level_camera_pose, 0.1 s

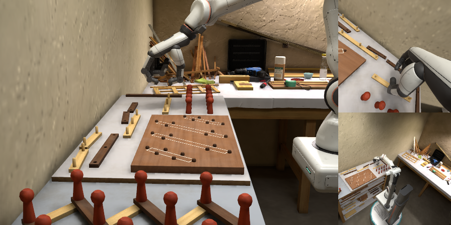R -24 259 1389, -5 100 -1, -100 -5 -2, 17, tips 24 38 155, 24 92 157, 9 61 105, -14 57 94, -30 56 85. Base. Camera 363, 0 25 97, 100 1 0
R494565597495600499400495498017t500500500i500500500m500500500r500500500l500500500 B500500500

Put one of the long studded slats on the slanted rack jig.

R495568601497600500400497501015t500502500i500498499l501500500
